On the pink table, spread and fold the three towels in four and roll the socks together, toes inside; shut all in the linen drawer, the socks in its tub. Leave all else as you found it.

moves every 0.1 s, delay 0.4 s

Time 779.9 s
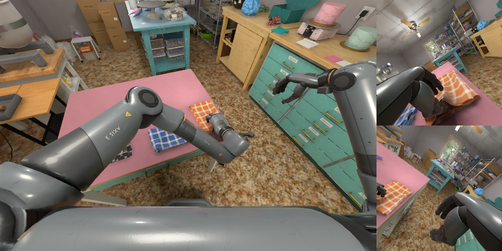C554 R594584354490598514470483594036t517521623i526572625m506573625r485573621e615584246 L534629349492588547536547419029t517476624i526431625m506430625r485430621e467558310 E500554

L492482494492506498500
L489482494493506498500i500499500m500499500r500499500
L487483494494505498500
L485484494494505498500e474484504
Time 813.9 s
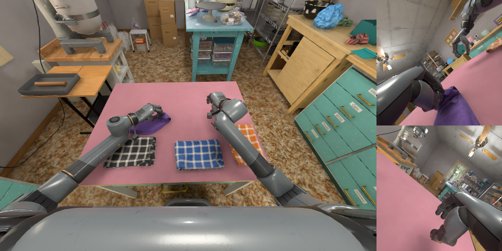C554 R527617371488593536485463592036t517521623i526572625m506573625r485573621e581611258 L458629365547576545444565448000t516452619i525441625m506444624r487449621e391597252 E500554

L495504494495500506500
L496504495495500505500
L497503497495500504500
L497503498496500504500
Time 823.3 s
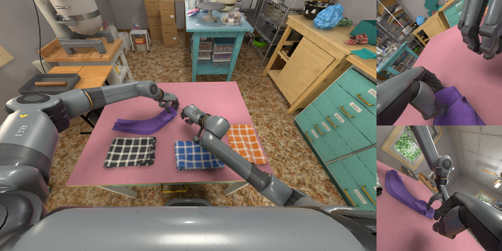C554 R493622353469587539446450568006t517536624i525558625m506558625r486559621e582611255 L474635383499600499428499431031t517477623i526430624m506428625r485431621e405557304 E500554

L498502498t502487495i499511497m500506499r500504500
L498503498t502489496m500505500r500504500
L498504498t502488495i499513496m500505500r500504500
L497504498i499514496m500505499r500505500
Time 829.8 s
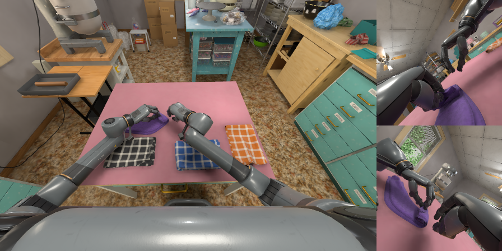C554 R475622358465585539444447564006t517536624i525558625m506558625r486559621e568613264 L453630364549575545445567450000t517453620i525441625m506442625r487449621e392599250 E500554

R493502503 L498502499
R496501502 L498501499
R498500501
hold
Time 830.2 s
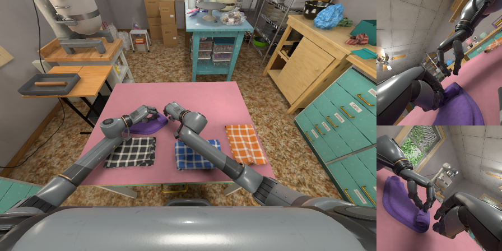C554 R470624360465585539444448564006t517536624i525558625m506558625r486559621e564613266 L451631364550575544444566450000t517453620i525441625m506442625r487449621e391598249 E500554

hold
hold
hold
hold
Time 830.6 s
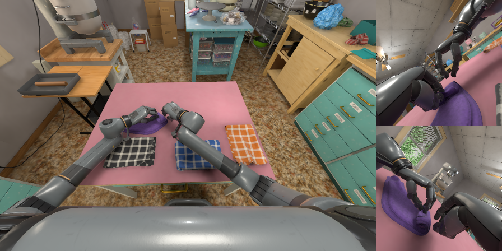C554 R468624361465585539444447564006t517536624i525558625m506558625r486559621e562613266 L451631363550575544444566450000t517453620i525441625m506442625r487449621e391598249 E500554

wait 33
R499501500
R498502500
R497504501
R496505501
R496505501e498498501
R496506501e501497503
R497507500e502498503
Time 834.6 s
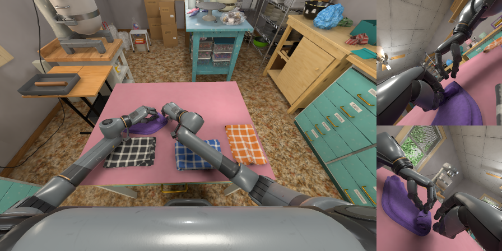C554 R468625361465585539444447564006t517536624i525558625m506558625r486559621e562614266 L451631363550575544444566450000t517453620i525441625m506442625r487449621e391598249 E500554

R498508500e502499502
R498508500 L500500500
R498507500
R499507500
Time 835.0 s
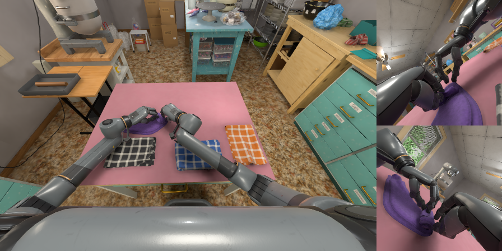C554 R466628361465585539444447564006t517536624i525558625m506558625r486559621e561613267 L451632363550575544444566450000t517453620i525441625m506442625r487449621e392599249 E500554

R500507500
R500505500
R500504500
hold
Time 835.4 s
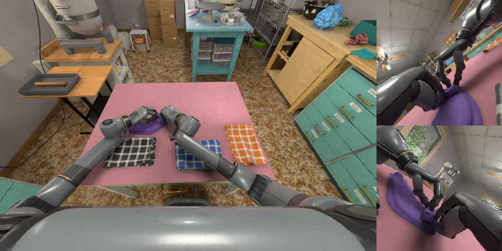C554 R465632362465585539444447564006t517536624i524558625m506558625r486559621e561613267 L451632363550575544444566450000t517453620i525441625m506442625r487449621e392599249 E500554

hold
R500502500500500500500t500498500 L498499499499500502500
L497498499498500504500t503485493i499517493m500508496r500498500
L497496500496500505500t501502500i500505497m500500498r499492500
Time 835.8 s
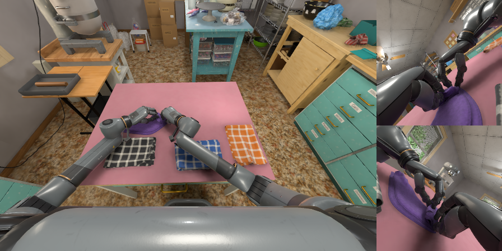C554 R465633362465585540444447564005t517537623i524558625m506558625r486559621e560614267 L451632363550575544444566450000t517453620i525441625m506442625r487449621e392599249 E500554

Rt501497501 L497494500494500506500t500511503i500500499m500499500
L498492501492501508500t500519504i501494500m500493500r499490500
L499491503492501509500t500515503i500496500m500497500r500496500
Rt501497501 L500491504492500509500t500511501i501493500m500493500r499493500
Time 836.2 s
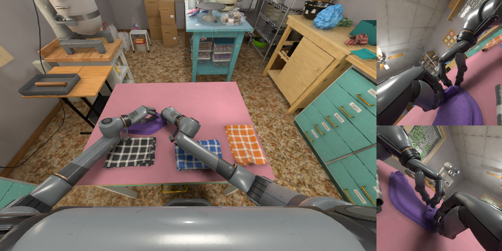C554 R465633362465585540444447563005t516537623i525558625m506558625r486559621e560614266 L450631363546579541441562448000t517454620i525441625m506441625r487446621e388595251 E500554

L501492504492500509500t500502500i500498500m500499500r500498500
L501492504492500509500t500503500i500495500m500496500r500495500
Rt500496501 L502494505492500509500t500501500i500498500
L503495506492500509500t500503500i500497500m500496500r500496500
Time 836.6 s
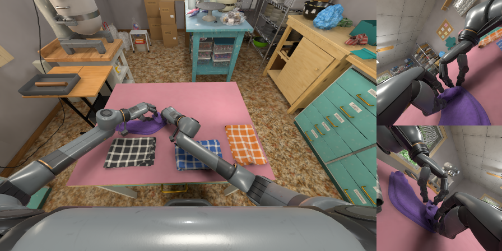C554 R465633362465585540444447563006t517536623i525558625m506558625r486559621e560614266 L449627363535588531433547442019t517472624i525437624m506436624r486437621e380580259 E500554

L504496507491500509500
L505497507491500510500t500503500i500497500m500498500r500497500e507480526
L507497507492500510500m500498500e509484524
L507498507492500509500t500502500i500498500m500498500r500498500
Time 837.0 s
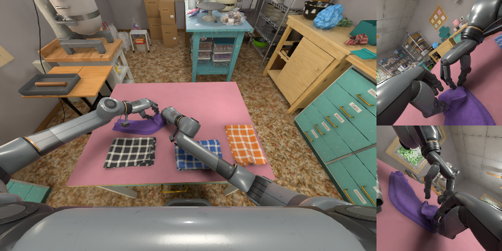C554 R465633362465585540444447563006t517536623i525558625m506558625r486559621e560614266 L450625365522595520428530437025t517474624i525433625m506432624r486432621e378565270 E500554

L507498507492500509500t500502500i500498500m500498500
L507500506492500509500i500499500r500499500
Rt501496501 L507502506492500509500i500499500r500499500
L506504506493500509500
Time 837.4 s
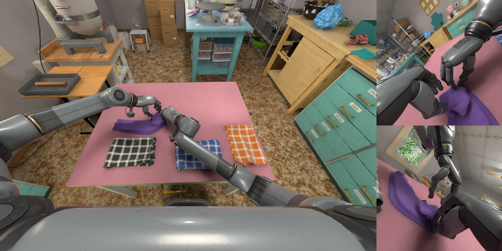C554 R465633362465585540444447563006t517536623i525558625m506558625r486559621e560614266 L452624368508599507425511435030t517477624i526430625m506430624r485429621e382558281 E500554

L505504505494500507500
L504503503495500505500
L503502502497500504500
L502501501
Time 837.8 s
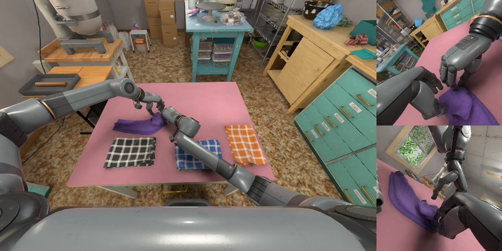C554 R465633362465585540444447563006t517536623i525558625m506558625r486559621e560614266 L455625370494600495425493434033t517478624i526428625m506428624r485428621e388555290 E500554

Rt500495501
hold
hold
hold
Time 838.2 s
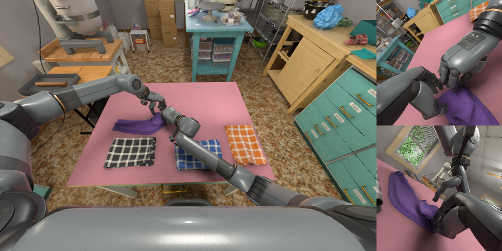C554 R465633362465585540444447563006t517536623i525558625m506558625r486559621e560614266 L456626371489599490426485435033t517478624i526428625m506428624r485428621e391554294 E500554

L500502501499500501500
L501503501498500502500t500499500r500501500
Rt500496502 L502505501497500503500i500501500m500501500
L502506501497500504500t500498500i500503500m500502500r500502500
L502507501498500503500t500495499i500502500m500501500r500502500
L501507501498500502500t500499500m500502500
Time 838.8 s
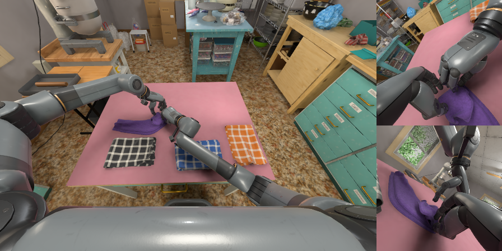C554 R465633362465585540444447563007t517535623i525558625m506558625r486559621e560614266 L456627371488599489426484435033t517478624i526428625m506428624r485428621e392555295 E500554

L500508501t500495500i500502500
Rt500495500 L500508500t500501500i500501500m500501500
L501508499
L500506500i500499500
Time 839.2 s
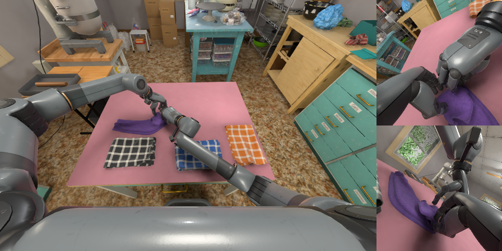C554 R465633362465585540444447563006t517536624i525558625m506558625r486559621e560614266 L457630371483597485427478436028t517475623i526430625m506430624r485430621e395555297 E500554

L500505500
L500503500
hold
Rt501496501 L500501500
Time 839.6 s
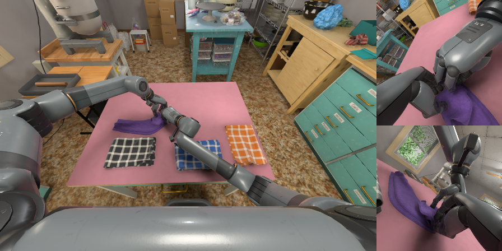C554 R465633362465585540444447563007t517535624i525558625m506558625r486559621e560614266 L457633371483597485427477436027t517475623i525431625m506431624r485431621e396557298 E500554

hold
hold
hold
hold
